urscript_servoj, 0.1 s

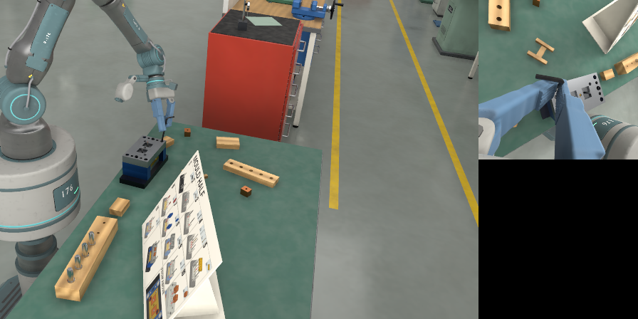R joints -50 22 123 -46 52 -65, 408 224 144, 37 -45 -81, -55 -81 20, 4. Torso joints 195. Base. Camera 906 -1093 924, -14 83 -53, 97 23 11
servoj([-0.8668, 0.3875, 2.1421, -0.8080, 0.9162, -1.1358])
rq_move(244)
set_torso([0.195])
set_base([0.000, 0.000, 0.0000])

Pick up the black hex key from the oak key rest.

servoj([-0.8673, 0.4107, 2.1546, -0.8281, 0.8899, -1.1023])
rq_move(254)
set_base([0.000, 0.000, 0.0001])
